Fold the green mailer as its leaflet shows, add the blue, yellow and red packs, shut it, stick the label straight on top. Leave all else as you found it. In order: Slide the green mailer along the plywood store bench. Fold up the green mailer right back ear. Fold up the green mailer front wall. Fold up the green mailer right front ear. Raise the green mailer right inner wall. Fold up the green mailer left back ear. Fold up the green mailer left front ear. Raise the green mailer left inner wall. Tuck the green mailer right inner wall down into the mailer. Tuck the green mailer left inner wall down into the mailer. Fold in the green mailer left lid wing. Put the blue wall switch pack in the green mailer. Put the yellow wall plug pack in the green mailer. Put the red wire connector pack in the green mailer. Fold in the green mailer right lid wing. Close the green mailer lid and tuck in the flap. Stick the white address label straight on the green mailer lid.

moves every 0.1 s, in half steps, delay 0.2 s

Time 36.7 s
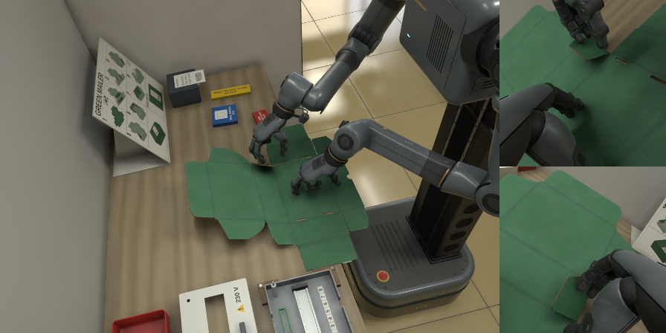C549 R489728458508599486402505481047t517515624i526577625m506579624r487541567e569688537 L520739433510599500599490504096t517513622i529394623m506393625r487460567e614692385

R487498510i500502500e493494509
R497458538e501488536 L504518499501502490500
R503444557i500502500 L502500498501508490500
R510448564500500500500 L499482496503514492500
R527452558503498506500 L493478493504524497500e482490465
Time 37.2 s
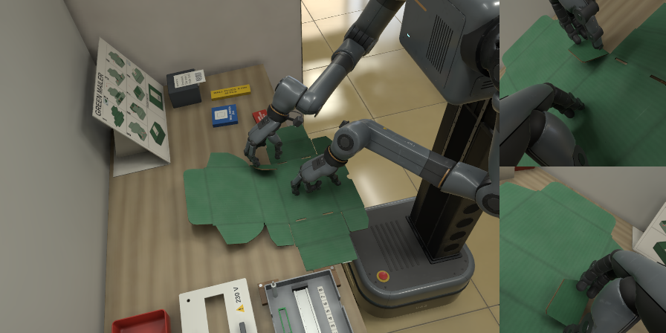C549 R485730457508599486402505481048t517515624i526578625m506579624r487541567e565687536 L520739433510599500599490503096t517513622i529394623m506393625r487460567e614692385

R550462551508496515500 L491486489504532501500m500500499
R569478545511494524500 L491492489504534503500m500499498
R582492539510492530500 L491496489504534503500
R594504522508490531500 L489498491503536504500
R601514501504488531500e611472531 L489500491503536504500m500499500
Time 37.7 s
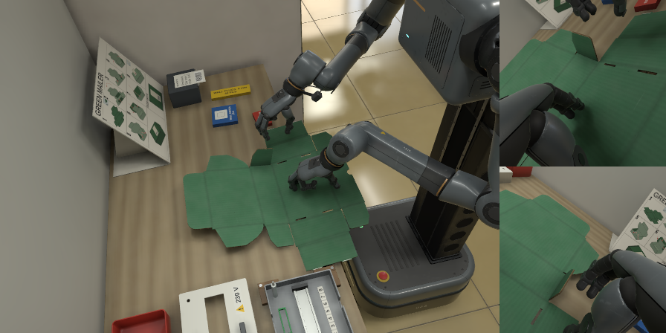C549 R494719472498599490402496479048t517515624i526579625m506579624r487541567e578684550 L518735431512599499597488480096t517513622i529394623m506394625r487460567e611689376

R603522481498486528500e609472518 L489500489503534504500
R603524467495486526500e602474503 L489502489503534504500
R604528459493486523500e600474491 L489502489503534504500
R600530459491486521500e589472485 L491502489502534502500
R590536461491486519500e566476488 L491502491502536502500
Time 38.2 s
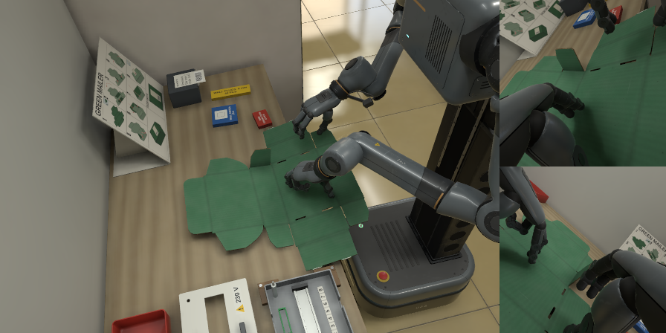C549 R520721472472595490410470469048t517515624i526579625m506579624r487541567e607677557 L515735429507600499585493448096t517513622i529394623m506393624r487460567e605684365

R577546464492486515500e535486494 L489502491504536503500
R552556474495490509500e502500498 L489502491503534504500
R524564485e480514497 L489502491503534504500
R507568491 L489502489504534503500
R503564494 L489502489504536503500
